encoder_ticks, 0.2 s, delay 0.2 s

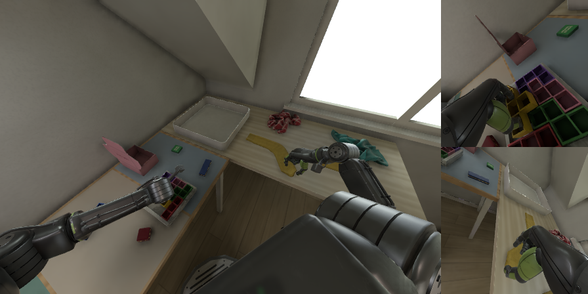R joints -33 38 49 110 68 -72 -30, 282 -523 866, 0 -1 -100, 99 12 0, 29, tips 14 16 124, 15 77 125, 7 43 74, -10 40 66, -22 39 60. L joints 64 18 -96 97 29 -94 116, 468 51 814, 1 -2 -100, -86 -51 0, 20, tips 14 -23 124, 15 -70 125, 7 -45 62, -10 -42 56, -22 -42 51. Torso joints 451. Base. Camera 91 -41 1422, 61 -33 -72, -48 -88 0
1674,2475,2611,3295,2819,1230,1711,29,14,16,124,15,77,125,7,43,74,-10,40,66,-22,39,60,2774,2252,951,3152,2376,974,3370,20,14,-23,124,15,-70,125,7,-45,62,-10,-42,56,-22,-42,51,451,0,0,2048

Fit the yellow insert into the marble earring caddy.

1674,2475,2611,3294,2819,1230,1711,29,14,16,124,15,77,125,7,43,74,-10,40,66,-21,39,59,2772,2250,953,3150,2375,974,3368,5,16,-32,122,16,-59,122,7,-44,63,-11,-43,56,-21,-41,52,451,0,0,2048
